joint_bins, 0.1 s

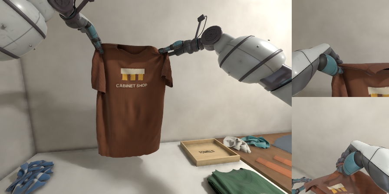R joints 138 47 -60 79 103 -51 74, 854 -186 744, 17 96 -21, 98 -17 4, 0, tips 20 46 153, 31 61 154, 5 59 153. L joints 140 35 -52 85 54 -81 60, 853 151 744, 57 -35 -74, -82 -24 -52, 0, tips 21 -51 154, 31 -66 156, 6 -64 154. Torso joints 353. Base. Head -8 8. Camera 252 -13 563, 98 -14 -14, -14 -99 0

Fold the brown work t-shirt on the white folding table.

128 127 128 126 128 128 127 0 128 128 128 128 128 128 128 128 128 128 128 128 126 129 130 124 0 128 128 128 128 128 128 128 128 128 128 128 128 128 128 128
